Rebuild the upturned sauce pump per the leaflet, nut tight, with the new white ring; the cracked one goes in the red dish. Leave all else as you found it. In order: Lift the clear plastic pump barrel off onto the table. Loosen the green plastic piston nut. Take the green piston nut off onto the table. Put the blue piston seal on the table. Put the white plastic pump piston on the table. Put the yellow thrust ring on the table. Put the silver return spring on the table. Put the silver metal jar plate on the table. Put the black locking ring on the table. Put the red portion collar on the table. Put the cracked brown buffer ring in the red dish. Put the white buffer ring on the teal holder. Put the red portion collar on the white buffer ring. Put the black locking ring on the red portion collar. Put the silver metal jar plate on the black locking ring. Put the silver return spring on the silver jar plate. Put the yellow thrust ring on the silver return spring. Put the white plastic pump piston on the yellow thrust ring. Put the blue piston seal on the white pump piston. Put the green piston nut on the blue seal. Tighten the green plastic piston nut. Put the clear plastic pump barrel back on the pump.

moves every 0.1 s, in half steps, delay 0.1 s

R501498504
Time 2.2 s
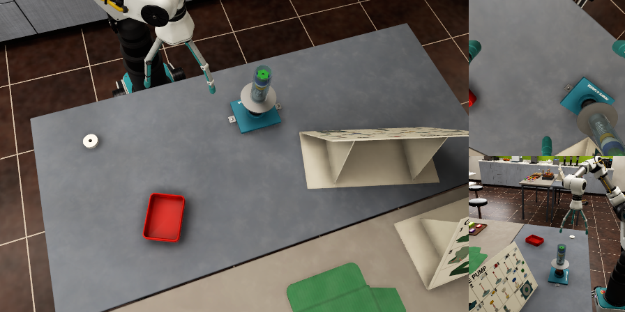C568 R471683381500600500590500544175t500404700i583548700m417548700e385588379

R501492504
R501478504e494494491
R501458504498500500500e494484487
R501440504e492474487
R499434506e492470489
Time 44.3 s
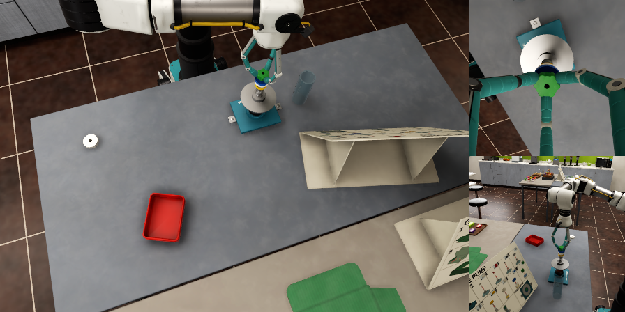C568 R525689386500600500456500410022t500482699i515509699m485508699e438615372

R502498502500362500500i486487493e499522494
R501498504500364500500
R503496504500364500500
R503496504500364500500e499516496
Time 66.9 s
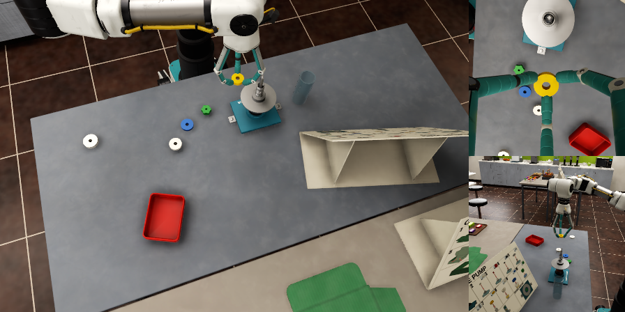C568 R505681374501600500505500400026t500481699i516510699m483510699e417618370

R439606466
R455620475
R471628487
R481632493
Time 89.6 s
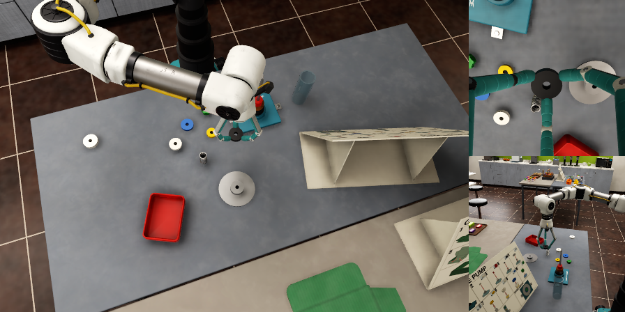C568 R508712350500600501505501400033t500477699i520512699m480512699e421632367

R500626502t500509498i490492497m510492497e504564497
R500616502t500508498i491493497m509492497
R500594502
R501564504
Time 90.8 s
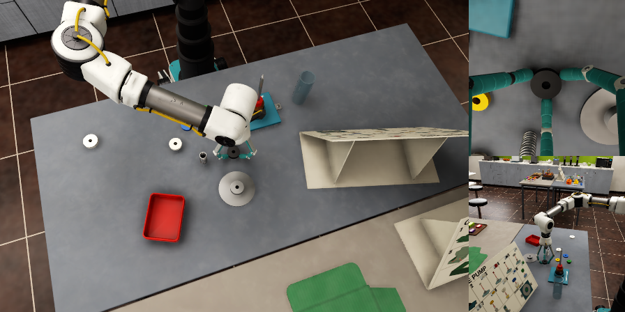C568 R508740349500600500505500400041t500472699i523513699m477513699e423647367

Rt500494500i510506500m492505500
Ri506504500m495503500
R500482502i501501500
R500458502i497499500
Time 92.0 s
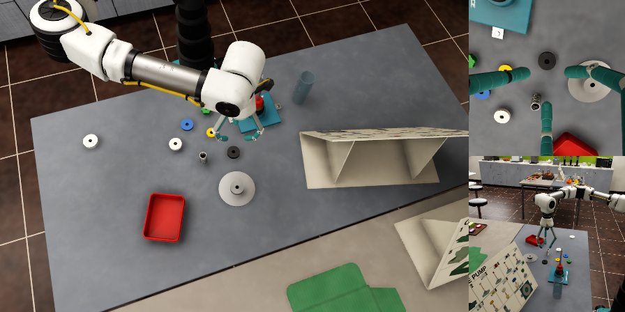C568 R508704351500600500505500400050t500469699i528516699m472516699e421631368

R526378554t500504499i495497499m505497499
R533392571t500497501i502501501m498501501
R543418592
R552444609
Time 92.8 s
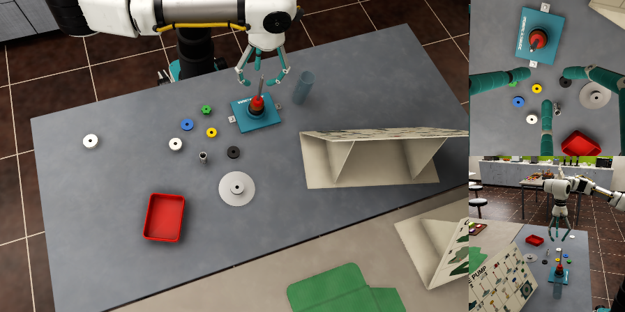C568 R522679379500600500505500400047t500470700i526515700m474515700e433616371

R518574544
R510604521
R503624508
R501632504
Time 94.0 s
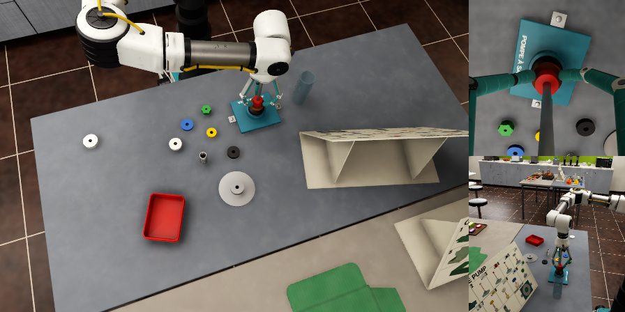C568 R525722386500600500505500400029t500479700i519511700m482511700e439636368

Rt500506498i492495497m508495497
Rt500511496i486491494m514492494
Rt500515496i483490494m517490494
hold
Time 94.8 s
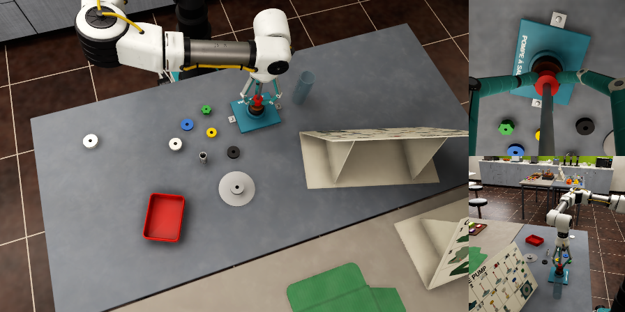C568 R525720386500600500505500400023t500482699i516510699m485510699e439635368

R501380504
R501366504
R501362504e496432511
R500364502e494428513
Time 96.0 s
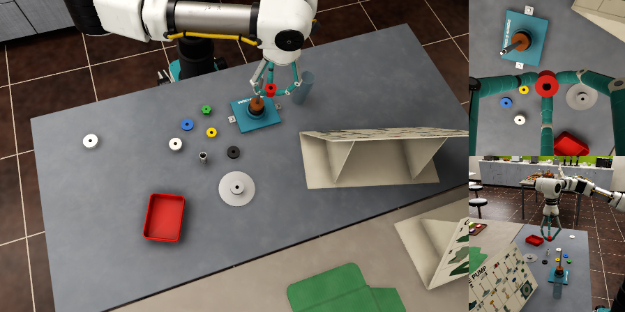C568 R529678365500600501505501400023t500482699i516509699m485509699e440616371

R515592414
R511614437
R508624456e509562492
R505630471e505564493
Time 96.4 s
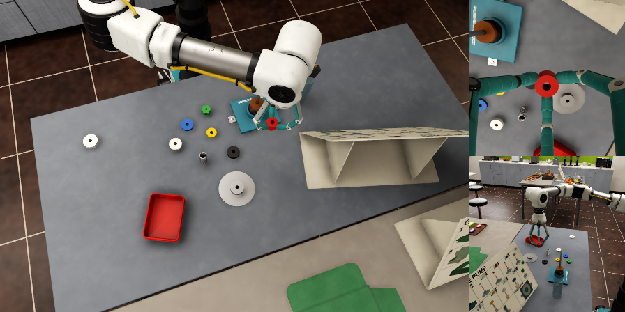C568 R531695350500600501505501400023t500482699i516509699m485509699e444625370

R503632483e503566495
R501634494e506568497
R500634500i485489494m514488494
R500626502
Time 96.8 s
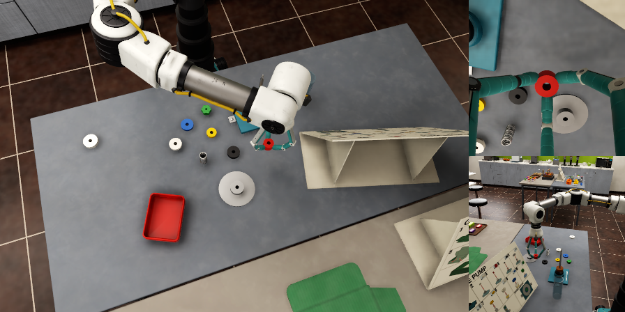C568 R532718346500600501505501400023t500482699i516509699m485509699e446636369

R500610502
R501580504
R501552504t500509497i489492496m510492496
R501526504t500503499i497498499m503498499
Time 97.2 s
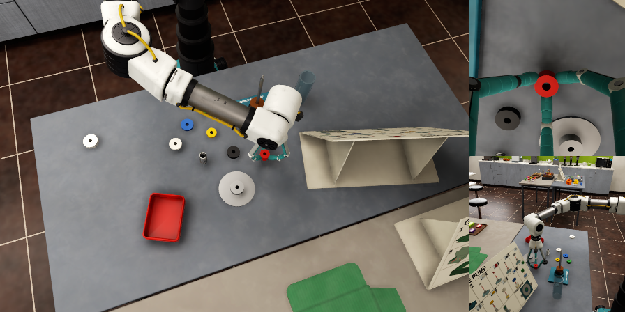C568 R532736346500600501505501400023t500482699i516509699m485509699e447646370

R500512502t500499500i501500500m499500500
Rt500499500i501501500m499501500
Rt500498500i502501500m498501500
Rt500498500i502501500m498501500
Rt500494500i505503500m494503500
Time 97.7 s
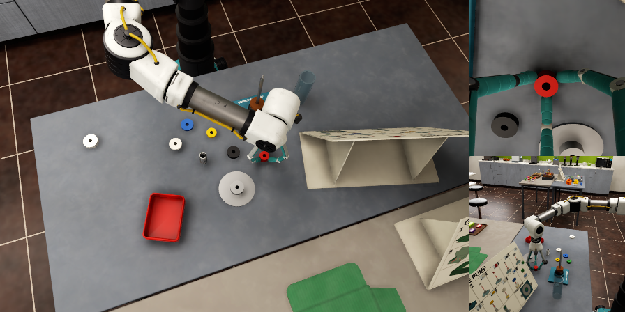C568 R532739346500600500505500400028t500479699i518510699m483510699e447648370

Rt500492500i507504500m492505500
Rt500493500i506504500
Ri504502500
R500488502
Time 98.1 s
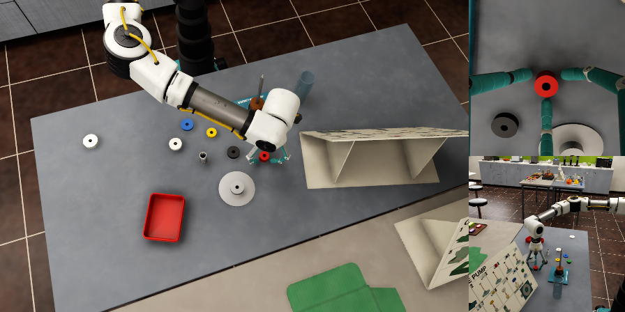C568 R532739346500600500505500400045t500471699i524514699m475514699e447648370

R500464502
R501432504
R501396504
R501374506t500495500i505503500m495503500
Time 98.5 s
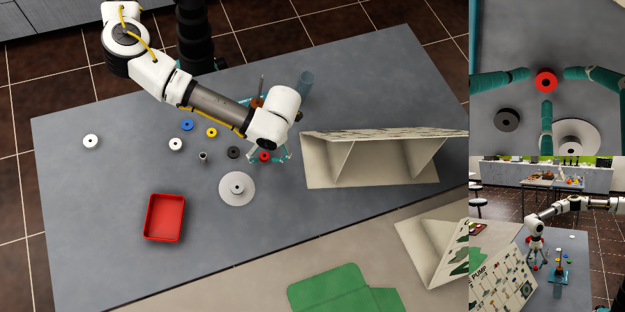C568 R532732346500600500505500400047t500470699i526515699m474515699e446643370

R501362506t500493500i506504500m494504500
R500362510
R499360516
R495362527
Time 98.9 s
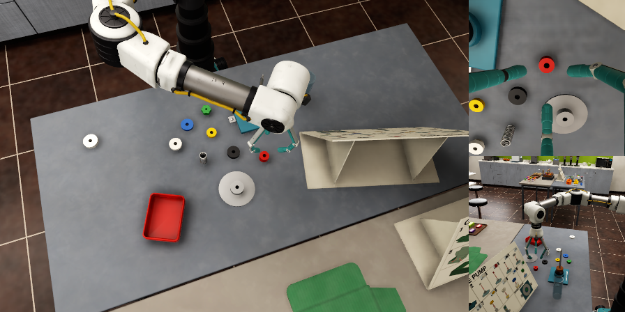C568 R532712347500600500505500400060t500463699i531519699m469519699e445634369

R493366542
R490376561e485434509
R488394583
R486418604
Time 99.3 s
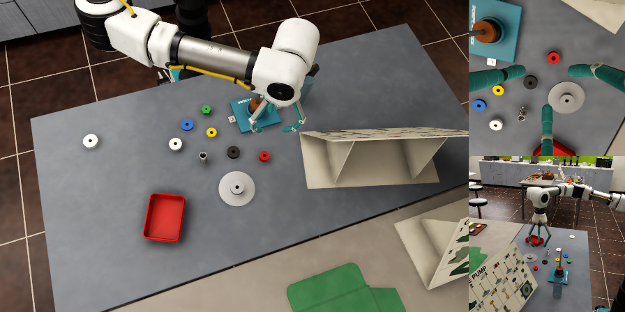C568 R531690352500600500505500400061t500463699i532519699m468519699e443623370

R483448623
R480476627
R481496623
R484518606
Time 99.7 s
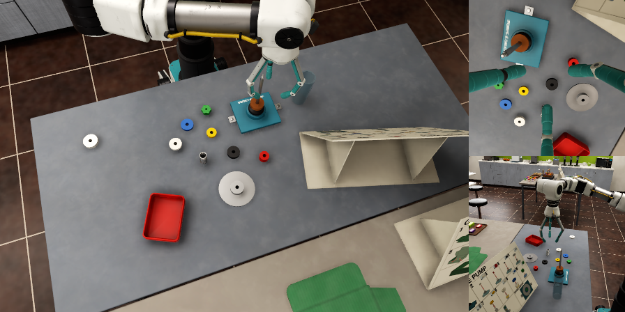C568 R527679374500600499505499400061t500463699i532519699m468519699e438616371

R489550573e495518495
R493584544e494534491
R497612519
R499626508
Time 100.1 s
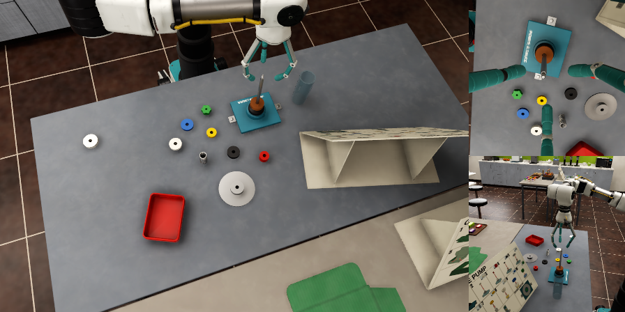C568 R525686385500600500505500400061t500463699i532519699m468519699e438618371

R501634504
R501634504
R501626504
R501610504
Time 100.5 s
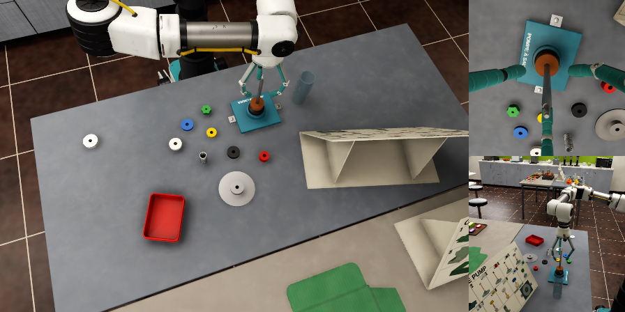C568 R525709386500600500505500400061t500463699i532519699m468519699e438629369

R500580502
R500552502t500504500i497498500m503498500
R500526502t500509500i492495500m508495500
Rt500511500i490494500m510494500
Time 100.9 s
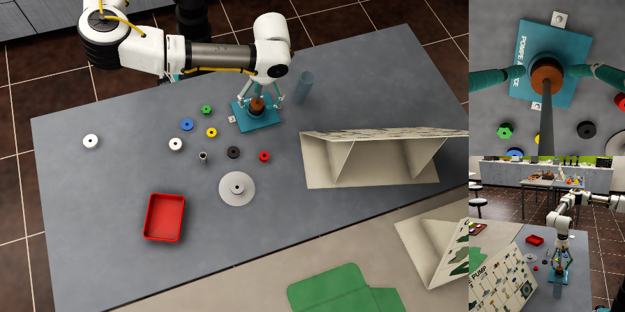C568 R525725386500600500505500400060t500464699i531519699m469519699e439638368

Rt500511500i490494500m509494500
R500500502t500502500i498498500m502498500
Rt500505499i492495498m507495498
Rt500511496i486491495m514492495
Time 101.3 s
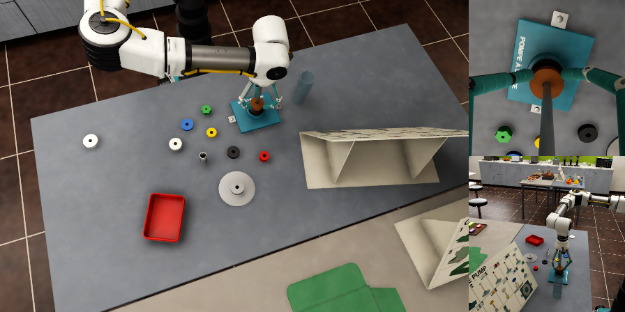C568 R525726386500600500505500400040t500474699i523513700m478513699e439639368

Rt500513496i484490494m516491495
R501498504
R501478504m514491495
R500450502
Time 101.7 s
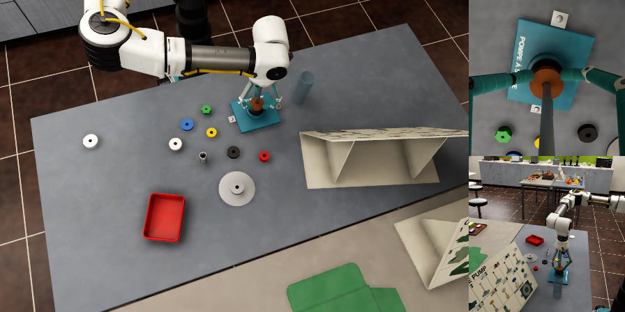C568 R525726386500600500505500400036t500475698i522513699m480513699e439639368

R500410502t500511497e492450501
R501380504
R501362504
R503356504
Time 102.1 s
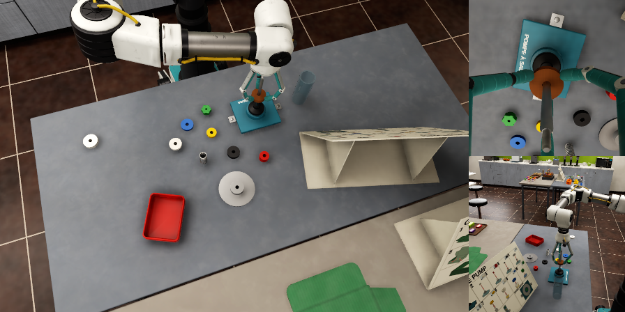C568 R525711386500600500505500400036t500475698i522513699m480513698e438632368

R500358502
R500360502
R492380489500504500500
R479408471500510500500
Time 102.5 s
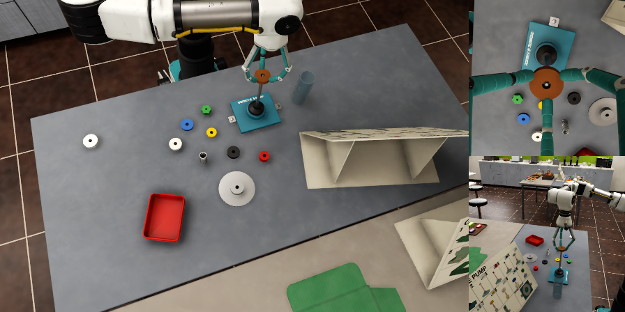C568 R525687386500600500505500400036t500475698i522513699m480513698e437620370

R457444443500516502500i485491495m513490496e449478501
R438472415500518502500e433490498
R425490397500518502500
R419498388498518500500
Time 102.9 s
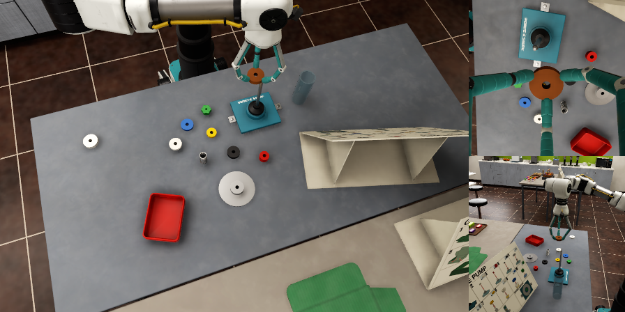C568 R517678375500600501497501400036t500475698i521513699m479512699e431615371

R417502389498518500500
R419504388498520500500
R419508388498520500500
R419510388500518502500
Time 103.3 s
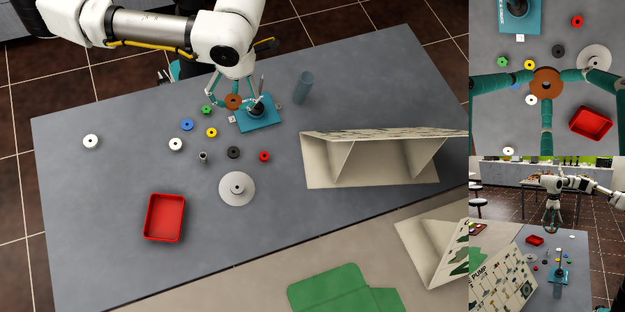C568 R503678355500600500485500401036t500475698i521513699m479512699e417617370

R417516389500518502500
R419520388498518502500
R420524390498518500500e466518502
R422528390498518500500i486490495m514491495e472514503
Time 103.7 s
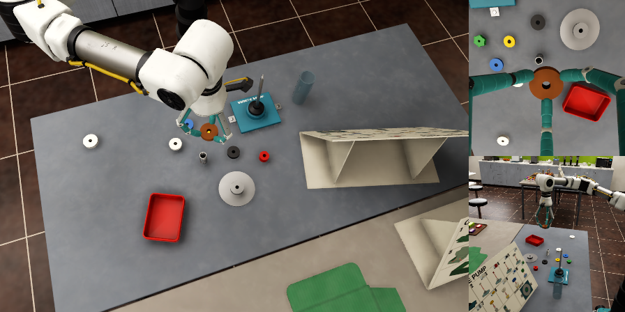C568 R489682335500600501475501403036t500475698i521513699m479512699e409621370

R422536392498518500500
R423544396498518500500
R426556401498518500500
R428568405498518500500
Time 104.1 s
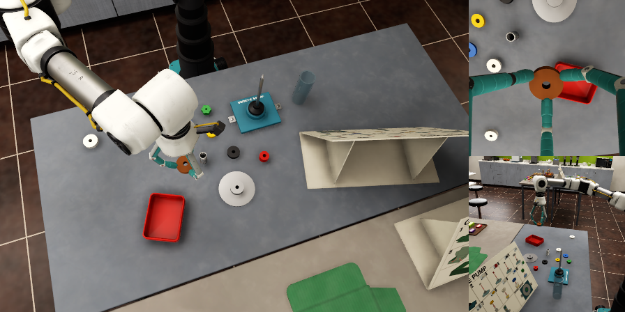C568 R476688317500600501464501407036t500475698i521513699m479512699e406624371

R436582414498518500500
R444596425498518500500
R457612443496518501500
R471622460496518501500
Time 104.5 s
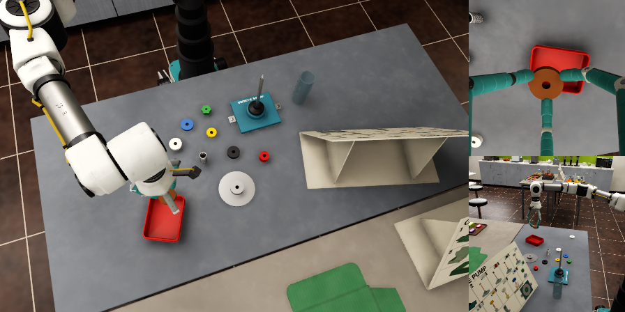C568 R465703301500600501455501411036t500475698i521513699m479512699e406631369

R484614478496518501500
R492594491498518500500
R498560500498514500500
R501528504
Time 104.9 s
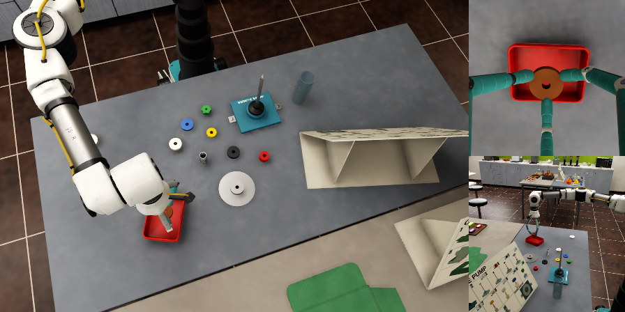C568 R462722297500600501445500416036t500475698i521513699m479512699e408640369

hold
hold
Ri486489495
hold
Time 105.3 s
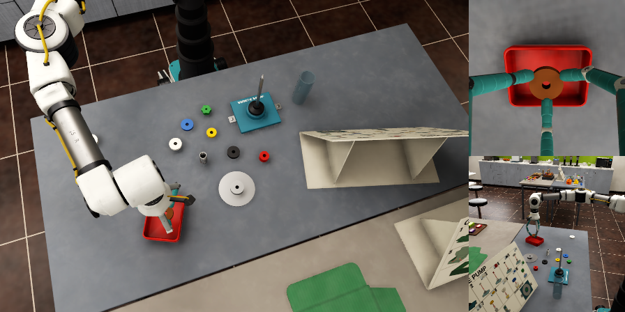C568 R462725297500600500443500418036t500475698i521512699m479512699e408642369

R502504502
R504522501
R504542499
R504556499
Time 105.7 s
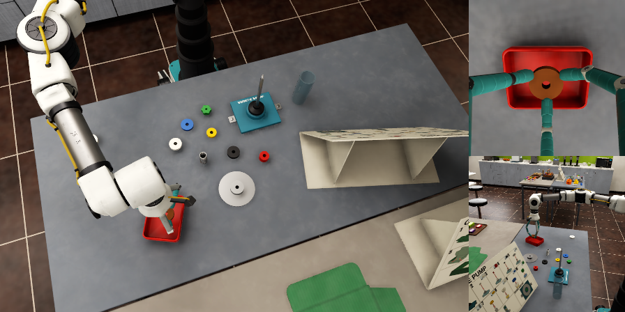C568 R462728297500600500444500417036t500475698i522512699m479512698e409644368

R502558500
R501548504
R501532504t500507499i491494498m508494498
R501516504t500501500i499499500m501499500
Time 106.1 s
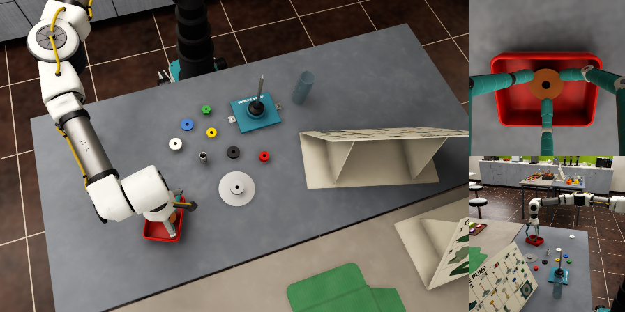C568 R462738296500600500443500418037t500474699i522512699m479512698e411648368

R501506504t500499500i501500500m499500500
Rt500499500i501501500m499501500
R501498504t500498500i501501500m498501500
Rt500498500i502501500m498501500
Rt500495500i504502500m495503500
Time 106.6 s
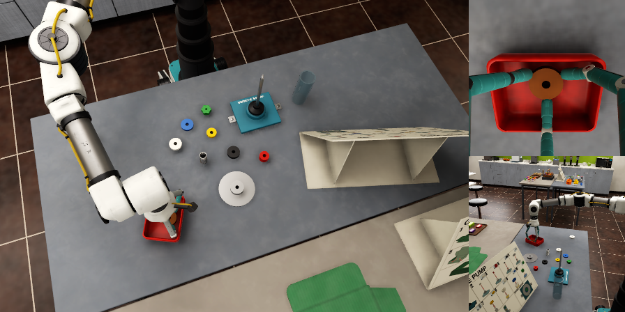C568 R462739296500600500443500418041t500472699i524513699m477513699e411649369

Ri504503500m495503500
Ri503502500
R501488504
R501464504
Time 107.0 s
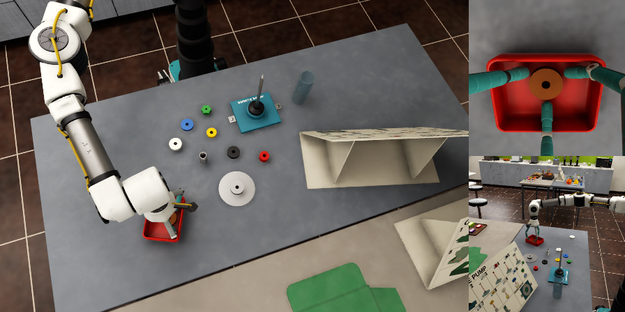C568 R462739296500600500443500418052t500467699i528516699m472516699e411649368

R497438507
R488420514
R473420529500498500500t500495500i504503500m496502500
R444430552500492500500e414460517
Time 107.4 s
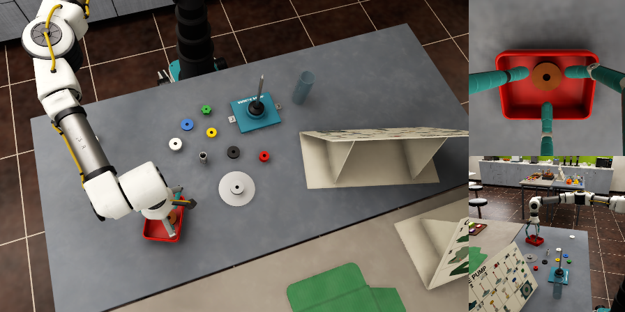C568 R461729297500600500443500418053t500467699i528516699m472517699e406643369

R420444575502486500500i503502500
R402460590502480500500m499501501
R397474597502478500500
R397484597502478500500
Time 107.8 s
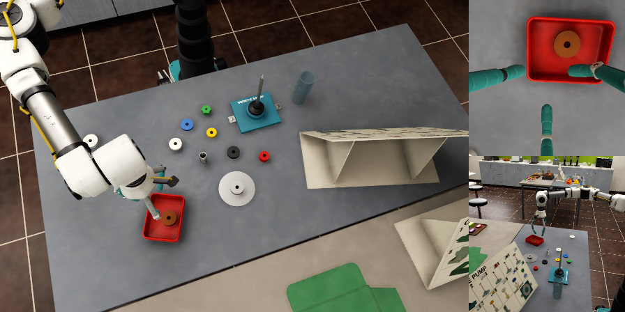C568 R450721307500600499449500414061t500463699i532519699m468519699e390638374

R398490599502478500500
R398492599502478502500
R396498600502478502500
R397502597502478502500
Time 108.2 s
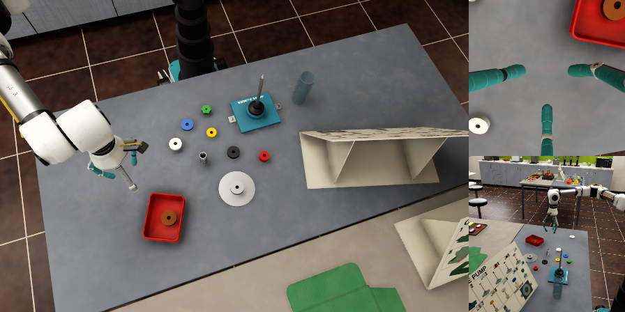C568 R432719323500600499461499408062t500463699i532519699m468519700e367638386

R397506597502478500500
R397512597502478500500
R399522597502480500500
R403538592502480502500
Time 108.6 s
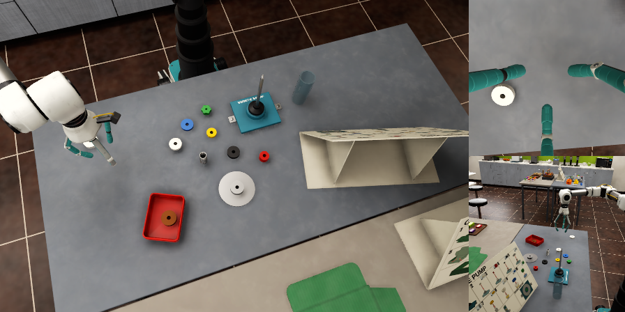C568 R414720340500600499474499404062t500463699i532519699m468519700e350640403

R415552580502478502500
R439562559502478502500
R464558537500480500500
R485538517
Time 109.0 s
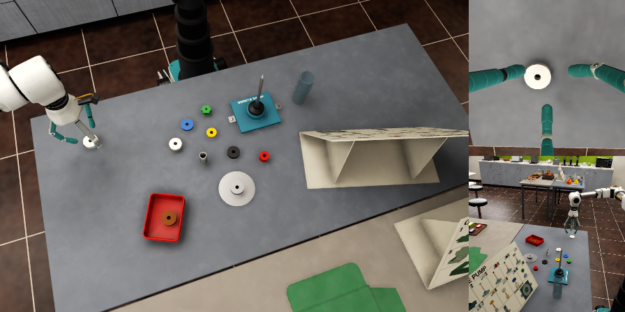C568 R398729354500600500486500401062t500463699i532519699m468519700e339642419

R495516509500494500500
hold
hold
hold
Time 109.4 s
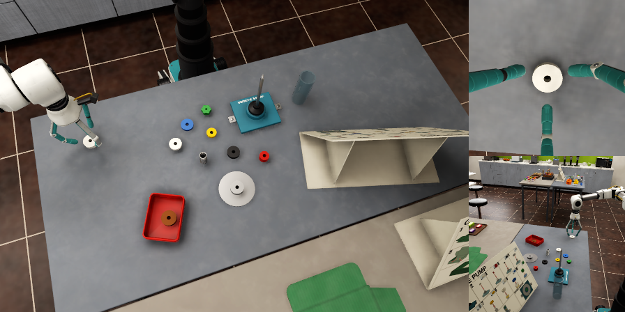C568 R396734356500600500492500400062t500463699i532519699m468519700e338642421

R500514502
R498528500
R498534500
R500528502t500502501i498499501m503498500
R500516502t500507501i493496501m507495500
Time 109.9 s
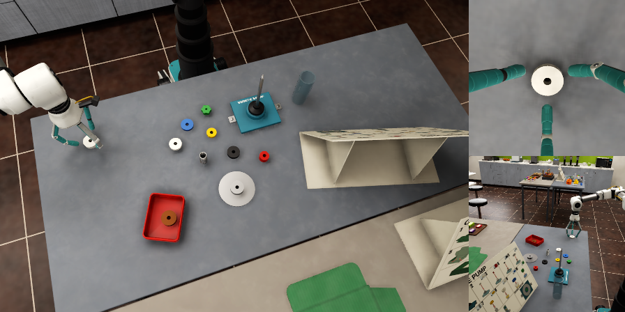C568 R396738356500600500492500400062t500463699i532519699m468519700e339642420

R501508504t500512500i490494500m511493500
Rt500513500i489493500m511494500
Rt500503499i496497499m504498499
R502498502t500506498i491494497m509495497
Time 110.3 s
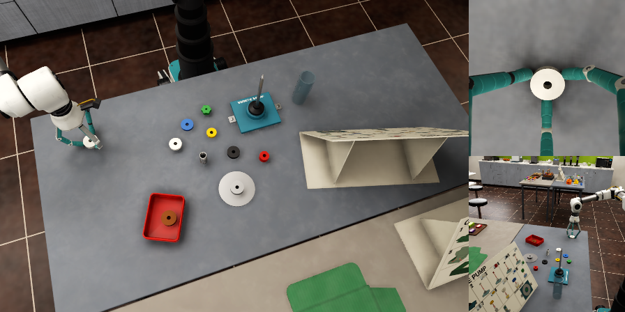C568 R396740356500600500492500400039t500474700i523514700m478513700e339642420

Rt500512496i484491494m515491494
Rt500514496i482490494m517491494
hold
R501484504
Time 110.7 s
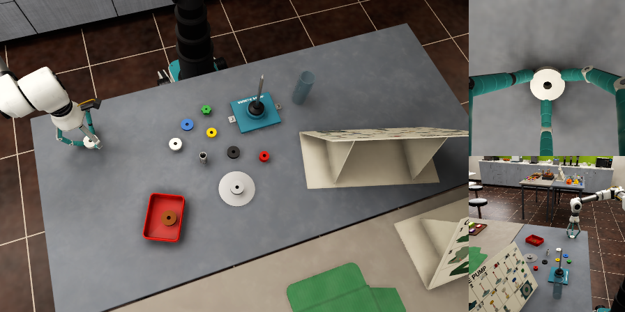C568 R396740355500600500492500400036t500475699i522513699m479511699e339642420

R500458502i483489494
R500424502
R501394504
R503374504
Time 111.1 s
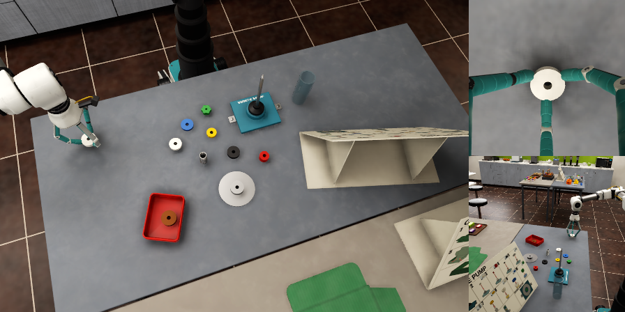C568 R396735355500600500492500400036t500475698i522513699m479511699e338642421

R507364503500498500500
R514362502
R525362502502496502500
R541368501
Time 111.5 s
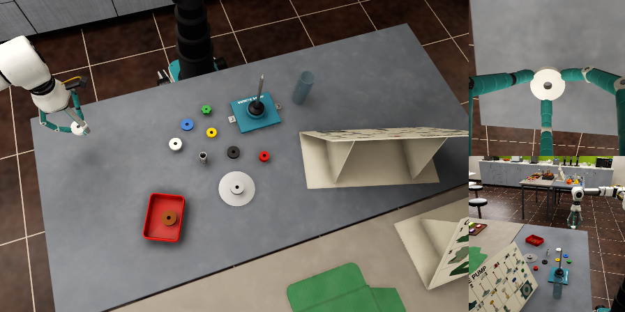C568 R397713355501600499492499400036t500475698i522513699m479511699e338641423

R559376500500496502500
R579388500
R595402499500496500500
R611420499
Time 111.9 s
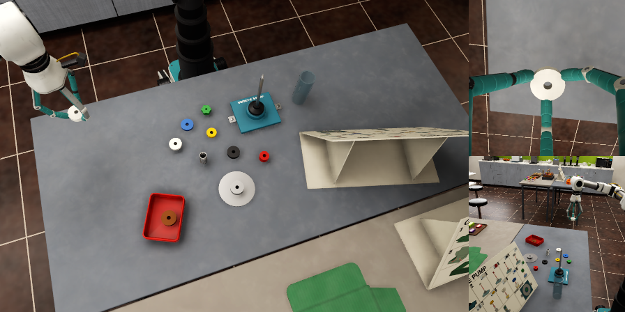C568 R405692355500600500494500400036t500475698i522513699m479511699e342639414

R621440497502496500500t500512497m517493495
R630458497
R634472499500496500500
R638484500
